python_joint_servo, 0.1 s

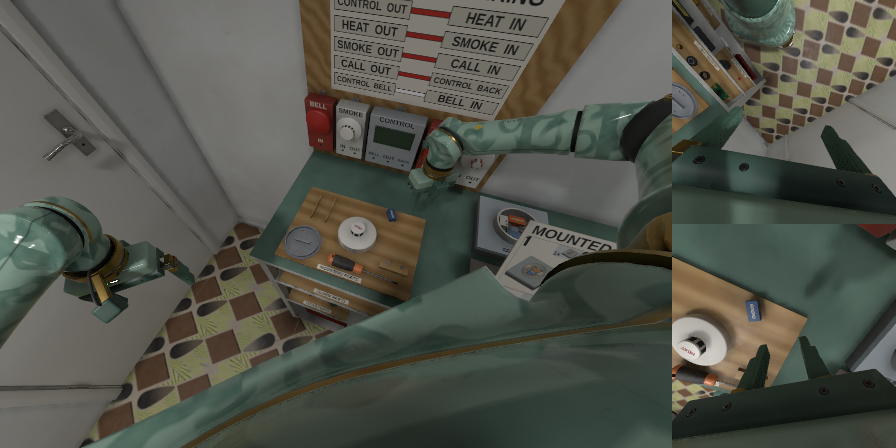R joints 73 67 -103 95 -121 72 18, 393 -413 959, -1 0 -100, -10 -99 0, 42. L joints 35 44 -42 121 111 -140 109, 359 231 1050, 0 0 -100, 0 100 0, 110. Torso joints 488. Base. Camera 91 -27 1512, 50 -21 -84, -38 -92 0
right.servo_j([1.272, 1.173, -1.799, 1.656, -2.107, 1.249, 0.306])
right.gripper.move(0.042)
left.servo_j([0.604, 0.766, -0.737, 2.120, 1.937, -2.441, 1.900])
left.gripper.move(0.110)
torso.move(0.488)
base.move(0.000, 0.000, 0.000)

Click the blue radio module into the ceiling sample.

right.servo_j([1.228, 1.035, -1.775, 1.555, -2.115, 1.241, 0.478])
left.servo_j([0.604, 0.767, -0.738, 2.122, 1.938, -2.441, 1.901])
